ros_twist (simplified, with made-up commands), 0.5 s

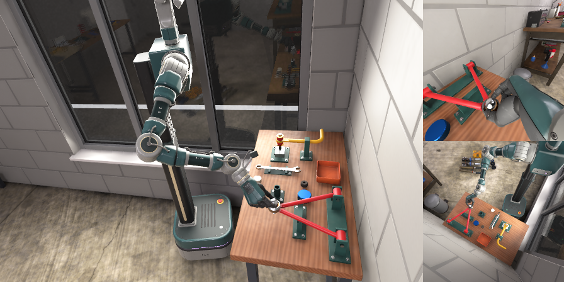R 401 -534 110, 65 7 -76, 10 -99 0, 16, tips 15 25 124, 15 66 125, 7 45 63, -10 43 56, -22 41 51. Base. Camera 287 -1335 1010, -8 81 -58, 99 0 -14

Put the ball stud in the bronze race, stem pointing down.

twist: {linear: {x: 0.000, y: 0.000, z: 0.000}, angular: {x: 0.00, y: 0.00, z: 0.00}}
gripper: {position: 0.020}
thumb: {thumb_x: -0.003, thumb_y: -0.042, thumb_z: 0.009}
index: {index_x: -0.005, index_y: 0.040, index_z: 0.011}
middle: {middle_x: 0.000, middle_y: 0.000, middle_z: 0.000}
ring: {ring_x: 0.000, ring_y: 0.000, ring_z: 0.000}
little: {little_x: 0.000, little_y: 0.000, little_z: 0.000}
cmd_vel: {linear: {x: 0.000, y: 0.000}, angular: {z: 0.000}}
